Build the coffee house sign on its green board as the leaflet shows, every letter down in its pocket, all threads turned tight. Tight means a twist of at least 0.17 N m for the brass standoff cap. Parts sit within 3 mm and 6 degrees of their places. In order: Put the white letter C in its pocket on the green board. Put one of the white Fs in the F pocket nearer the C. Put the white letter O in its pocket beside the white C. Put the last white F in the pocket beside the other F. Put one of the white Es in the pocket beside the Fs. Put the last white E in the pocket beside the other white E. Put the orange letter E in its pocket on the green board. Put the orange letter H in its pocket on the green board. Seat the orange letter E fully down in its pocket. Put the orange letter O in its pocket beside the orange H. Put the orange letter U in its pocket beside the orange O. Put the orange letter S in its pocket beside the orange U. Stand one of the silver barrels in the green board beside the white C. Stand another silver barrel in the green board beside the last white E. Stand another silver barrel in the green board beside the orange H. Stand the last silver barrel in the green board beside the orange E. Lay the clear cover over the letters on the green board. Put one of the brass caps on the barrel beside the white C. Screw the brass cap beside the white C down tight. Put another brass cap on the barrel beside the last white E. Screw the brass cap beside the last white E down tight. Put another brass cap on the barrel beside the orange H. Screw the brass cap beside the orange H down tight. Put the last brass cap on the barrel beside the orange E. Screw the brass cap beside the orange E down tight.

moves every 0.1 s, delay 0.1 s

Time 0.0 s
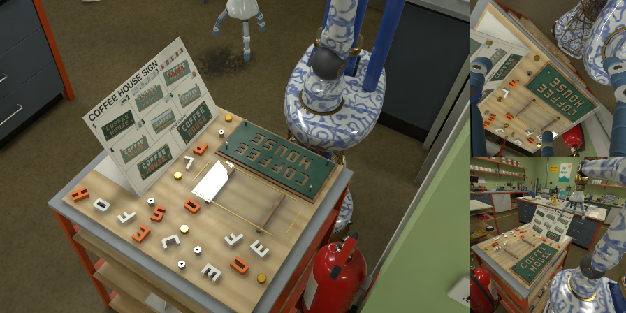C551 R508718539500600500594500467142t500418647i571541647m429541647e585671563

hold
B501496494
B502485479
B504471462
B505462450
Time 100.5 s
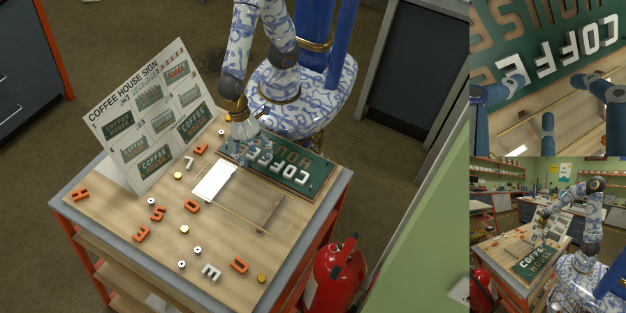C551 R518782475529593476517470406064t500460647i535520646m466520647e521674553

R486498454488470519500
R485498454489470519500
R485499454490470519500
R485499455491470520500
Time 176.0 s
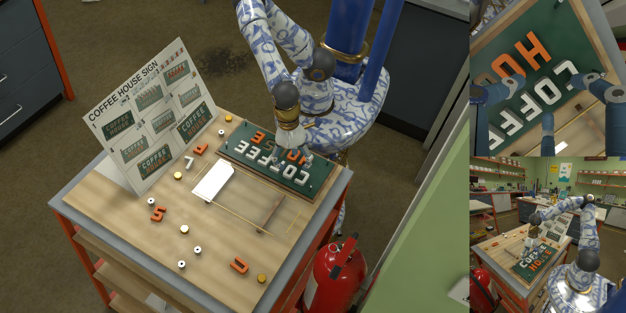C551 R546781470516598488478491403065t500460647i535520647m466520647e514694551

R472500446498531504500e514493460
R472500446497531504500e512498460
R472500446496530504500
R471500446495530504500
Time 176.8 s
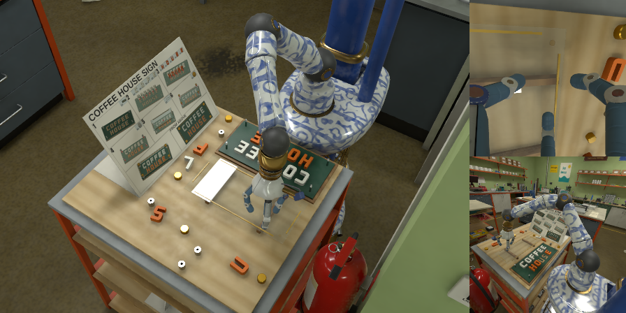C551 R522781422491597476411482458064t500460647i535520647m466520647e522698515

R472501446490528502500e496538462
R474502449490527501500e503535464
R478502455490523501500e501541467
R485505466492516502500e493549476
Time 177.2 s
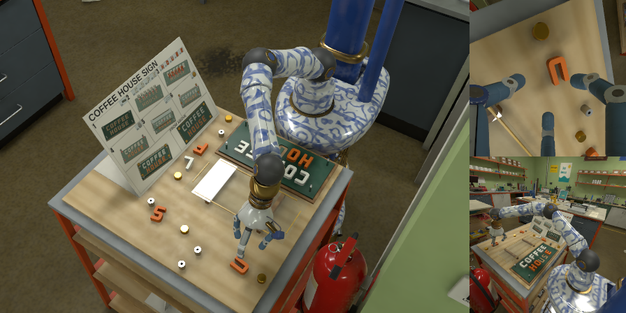C551 R510781400480594471402479501064t500460647i535520647m466520647e521714499

R489508479494511502500e488554484
R492505490496506501500e491536492
Re495514499
hold
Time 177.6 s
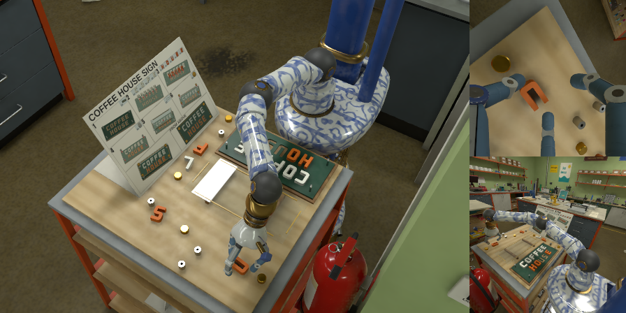C551 R504783390474591469404480520064t500460647i535520647m466520647e518733490

hold
R500509502499501501500
R500516504e495497506
R500517504
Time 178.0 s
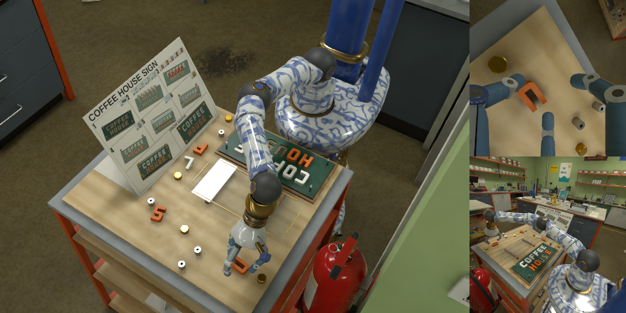C551 R504785390473591468405479521064t500460647i535520647m466520647e517734491

R500513502500500501500
hold
R500502500
hold
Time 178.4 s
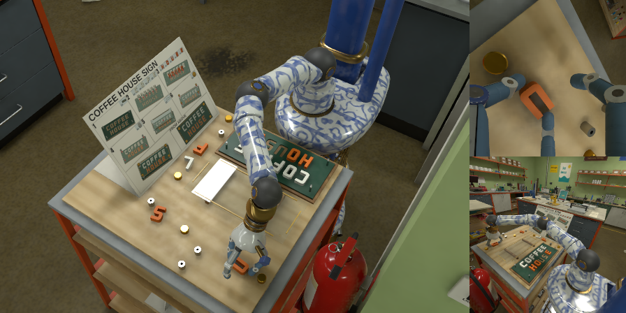C551 R504790391472590467405478521064t500460647i535520647m466520647e516734492

hold
Rt500510500m508495500
hold
hold
hold
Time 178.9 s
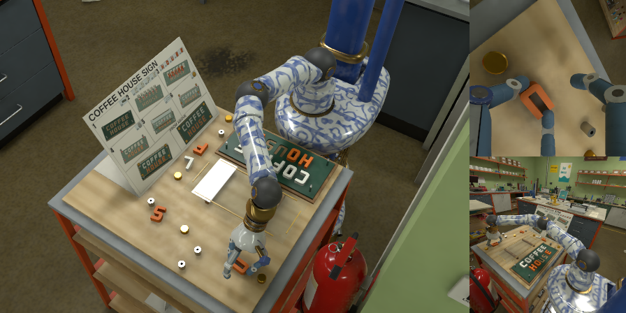C551 R504790391472590467405478521056t500467647i535520647m471517647e516734492

Rt500504499m505496499
Rt500506498m506494498
Rt500507497m508492496
Rt500508497m508491496
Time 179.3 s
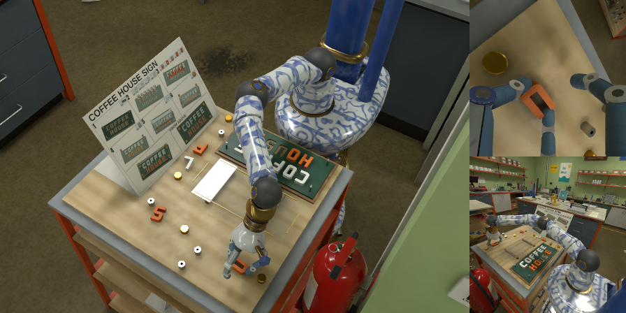C551 R504790391472590467405478521053t500469647i535520647m473517647e516734492

Rt500508496m508490495
Rt500509497m507489496
hold
hold
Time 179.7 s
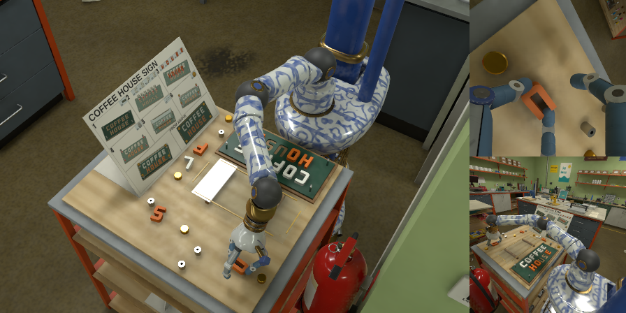C551 R504790391472590467405478521052t500469646i535520647m474516646e516734492

R500490500
R501481503500499500500
R506477515502493499500
R511479528505487499500
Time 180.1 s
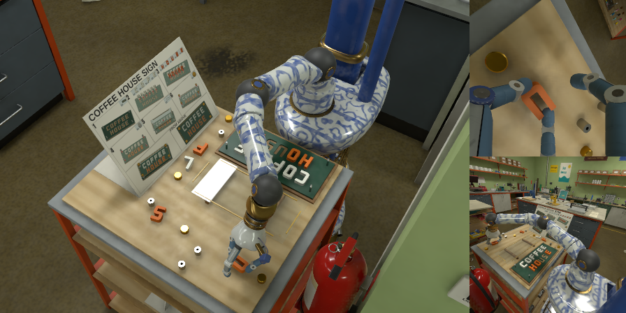C551 R504786391472590467405478521052t500469646i535520647m474516646e516732493

R515487541507481499500
R519495550507477499500
R520499555507475498500
R520499555507474497500e477500543
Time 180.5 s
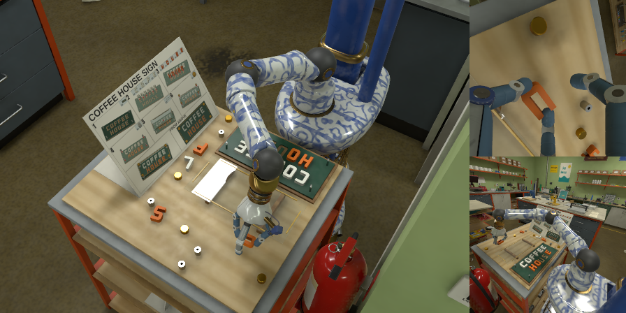C551 R511781407481593468403478493052t500469646i535520647m474516646e507725507

R521500554506473497500e483493544
R520501554505474497500e488489544
R521500555505474497500e488498543
R521500554504473497500e489504543
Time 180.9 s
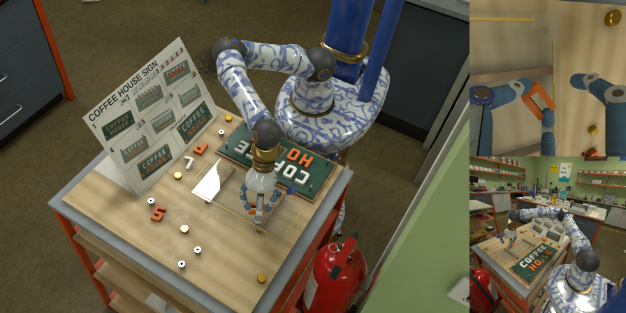C551 R520781431495595471413481455052t500469646i535520647m474516646e499721527

R521500554502473496500e494498545
R521500554501474496500e496498546
R520500554501474496500e499499546
R520500553500473496500e503499547
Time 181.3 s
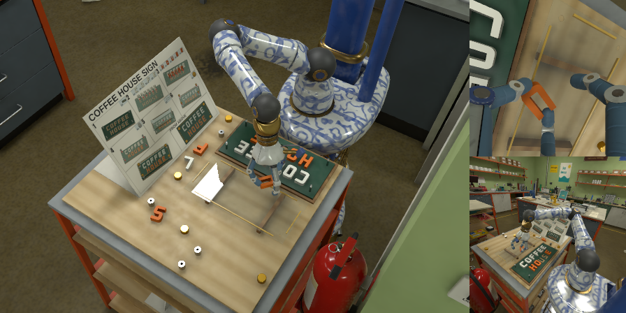C551 R529781455509596474436485424052t500469646i535520647m474516646e495721548

R521500553499473496500e506498550
R521501553498474496500e509499550
R519503548497476495500e511501546
R516506541497480496500e511504539
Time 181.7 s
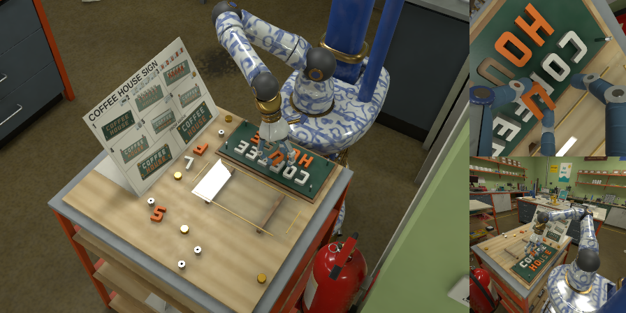C551 R538781478523595477470485406052t500469646i535520647m474516646e498720569

R510511527498487497500e510500524
R505514513500493498500
R502509504
hold
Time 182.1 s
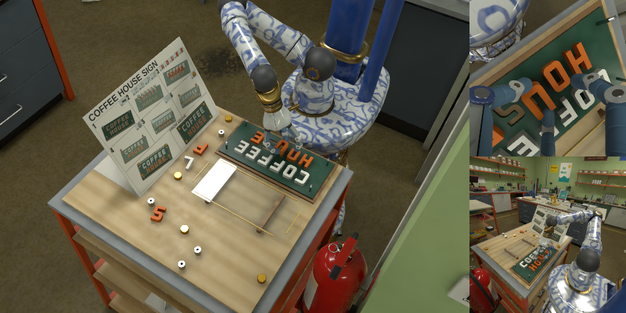C551 R543786490531593480489482402052t500469646i535520647m474516646e502720581

R501500501
hold
hold
R499500501500499500500
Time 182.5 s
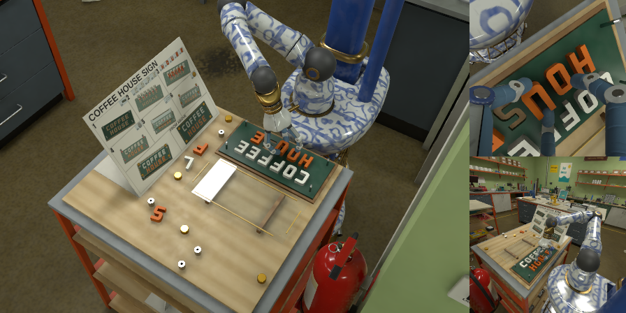C551 R543786491531593480490483402052t500469646i535520647m474516646e501721581

R499501501499498500500
R500502501
R500503500
R500503500e501497499
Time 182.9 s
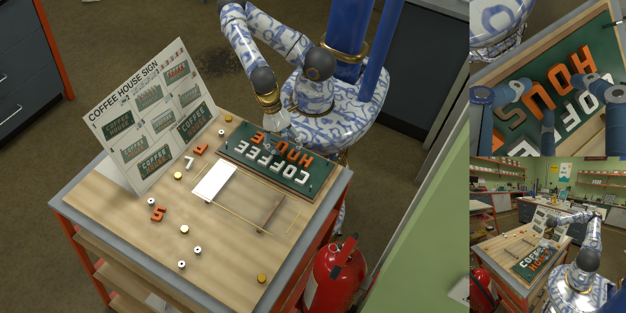C551 R543787491532593480491482402052t500469646i535520647m474516646e501722582

R500504500e503493499
R500504500e504491499
R500503500e504492500
Re503495500
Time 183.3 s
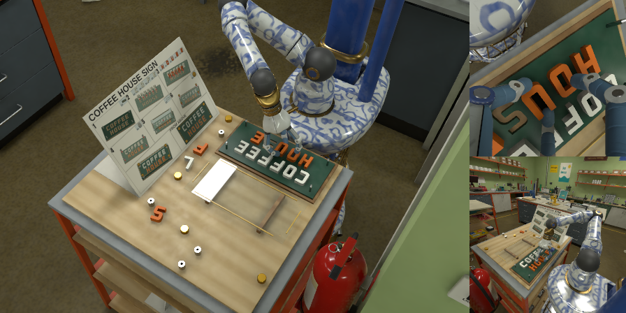C551 R543789491532593480492482402052t500469646i535520647m474516646e502719581

R500500500t500501501m500499501
hold
Rt500502502m500498502
Rt500503501m501496501
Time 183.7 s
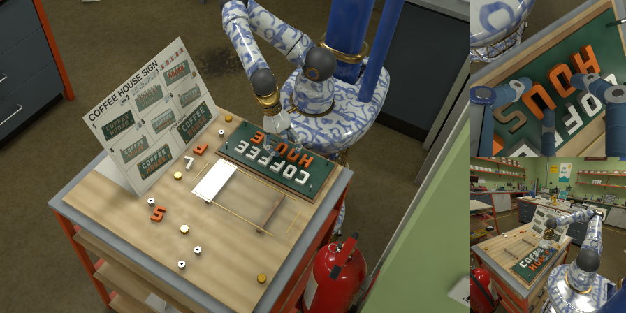C551 R543789491532593480491482402053t500469647i535520647m473517647e503718581

Rt500503500m502494500
Rt500504498m502493499
Rt500503497m503494498
Rt500502499m501497499
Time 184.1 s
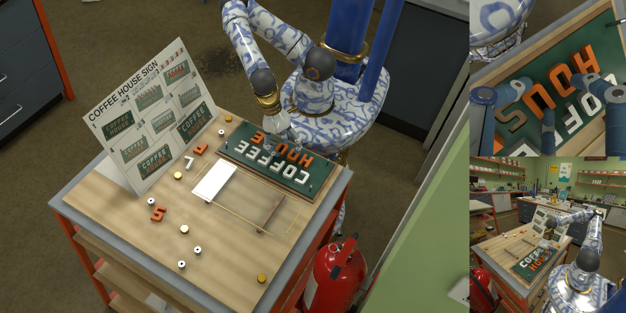C551 R543788491532593480492482402053t500469648i535520647m473517648e503718581

R501501500t500500501m500501500
R502500500t500499501i501501500m499501501
R502500499t500498501i502501500m498501501
R502501499t500497500i503502500m498501500
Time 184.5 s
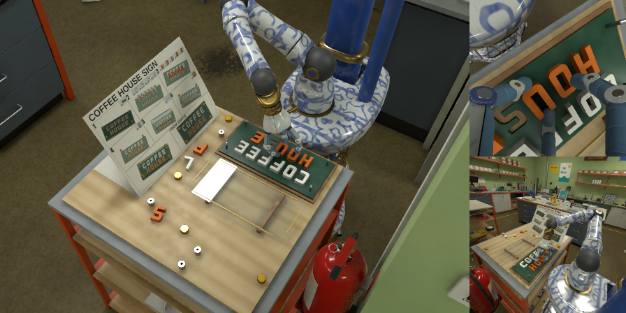C551 R543788491532593480492482402054t500468648i535521647m472518648e503718581

R502501499t500494500i505503500m495503500
R501500500t500490499m493504499
R501499500t500491499i502501500m493504499
R500495500t500494499i499499500m494502499
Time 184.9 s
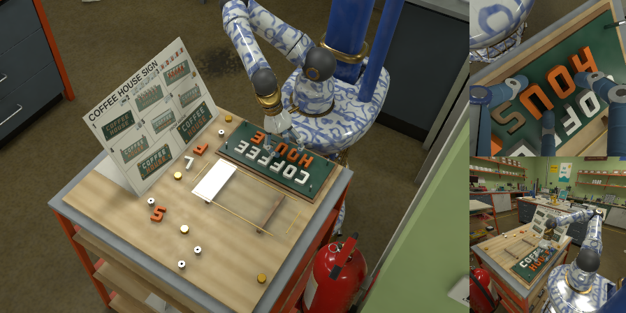C551 R544788491532593480491482402066t500461647i540523647m468520647e503717581

R500489500t500500499i497498500m498500500
R500487500t500503500i496497500m501499500e500500502
R500488500i496497499m502498500
R500492500t500503500i496498499m502499500
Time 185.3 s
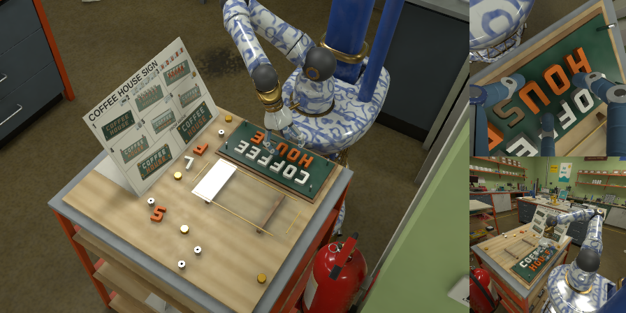C551 R544784491532593480491482402066t500460646i537521647m465520647e504717582

Ri497498500
R500499499t500501500
hold
Rt500498500i501501500m499501500
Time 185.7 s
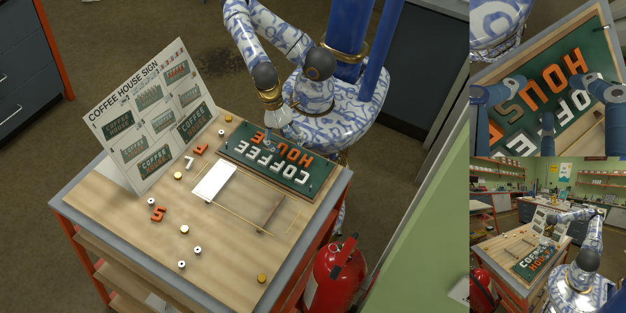C551 R544782491532593480491482402061t500462646i534519647m466520647e504716582

R495496497500498502500
R488491493500495504500t500498500
R477492487500491508500m499500500
R467496480500487511500e493497477
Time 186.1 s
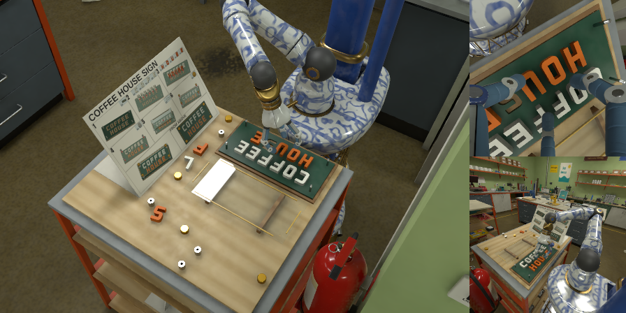C551 R540780489529594482497482402064t500460646i535520647m466520646e503715580

R459499475500484514500e491498470
R453500472501482516500e492497466
R451500471502481517500e494496464
R451501471503481517500e495497464
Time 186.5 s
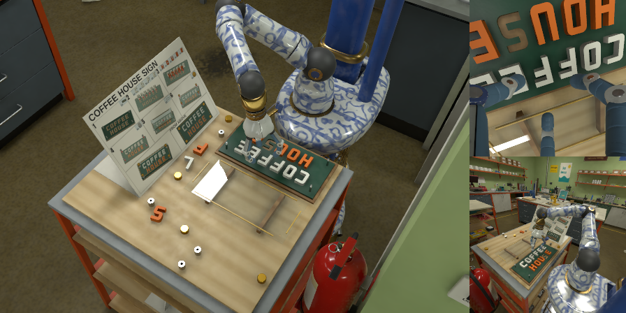C551 R521779478513598488526485405064t500460646i535520647m465520646e500715568

R451501471504481517500e496498464
R451501471504480517500e498499463
R451501471505480516500e499501463
R451501471507481516500e501502462
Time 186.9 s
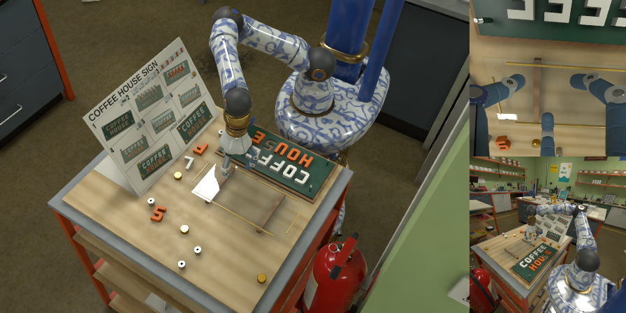C551 R499780465493600495555500416064t500460646i535520647m465520646e498715552

R451501471508481516500e502504461
R451500471508480516500
R450501471509480515500
R450502471510481515500
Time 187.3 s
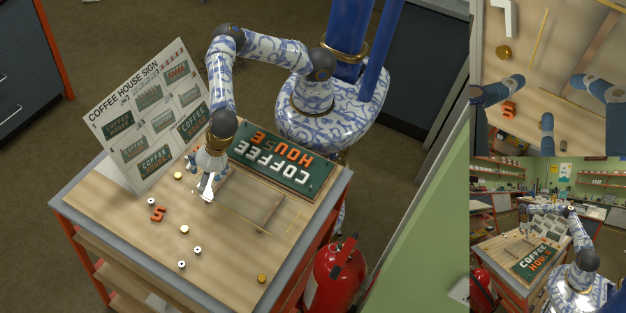C551 R478780453473596503574522437064t500460646i535520647m465520646e499717535

R450501470511482515500
R451501471512482514500
R455502473512483513500
R459502476511485512500
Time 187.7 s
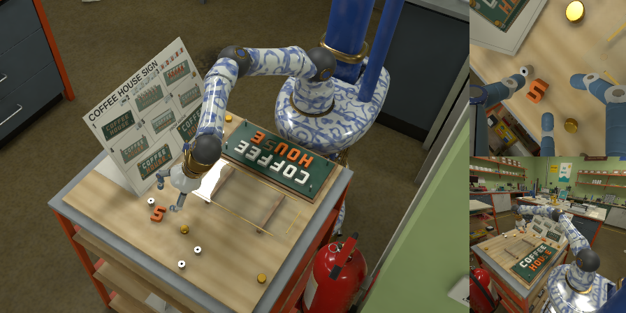C551 R456780441455589510582545464064t500460646i535520647m465520646e503723516

R470505482509489509500
R480508488506493507500
R489506493503496505500
hold
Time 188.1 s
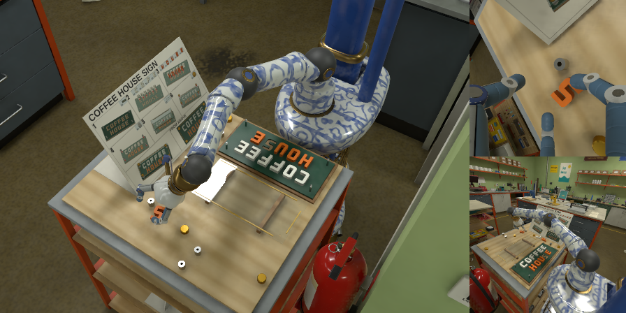C551 R445782434445583513581556482064t500460646i535520647m465520646e508731502

hold
hold
R501508502499500500500
R501515505499501500500
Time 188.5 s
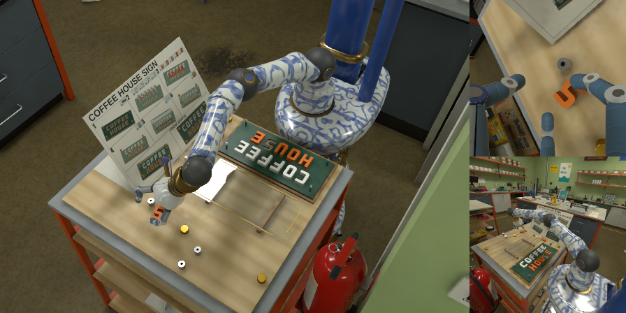C551 R444783434444582513580558482064t500460646i535520647m465520646e508731502

R501515504499501500500
R501512501
R500507500
hold
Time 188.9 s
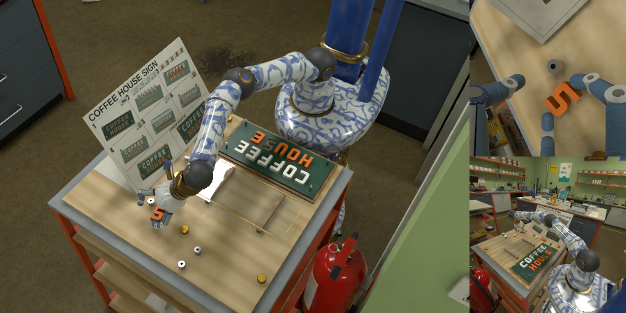C551 R444789435444582512580558481064t500460646i535520647m465520646e506733504

hold
hold
Ri493496500m507496500
hold
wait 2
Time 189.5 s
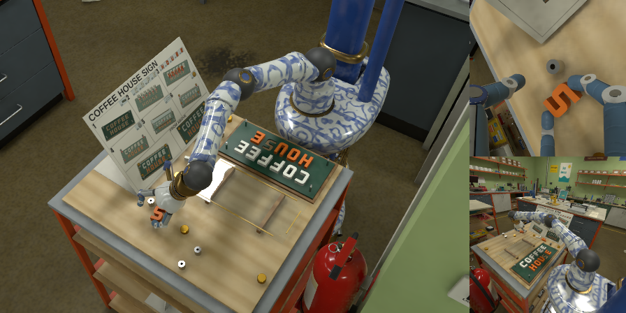C551 R444789435444582512580558481058t500460646i530518647m469517647e506733504

Ri495498500m505498500
Ri494497499m507498499
Ri492497498m508497499
Ri491497497m509498498
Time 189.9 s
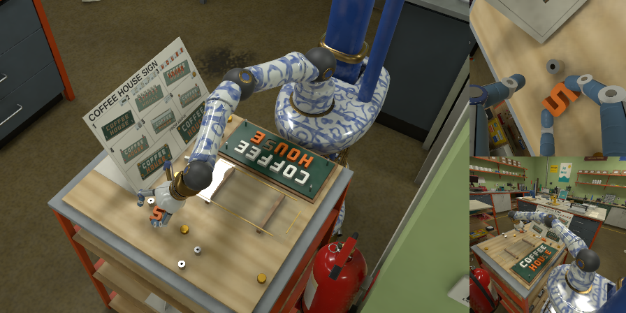C551 R444789435444582512580558481055t500460646i530516647m471516647e506733504

Ri489498497m510498498
Ri488500497m511499497
hold
hold
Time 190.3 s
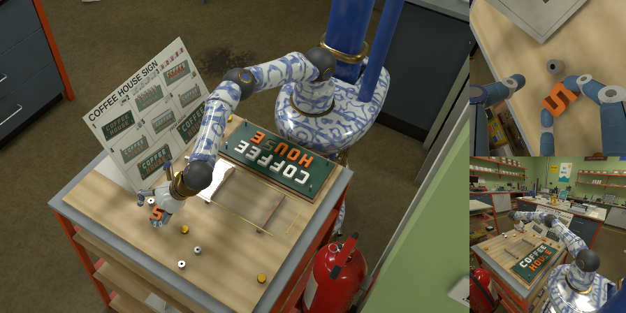C551 R444789435444582512580558481054t500460646i529515647m471516647e506733504

R501491501
R503482502
R513478510500501500500
R524480519500502499500
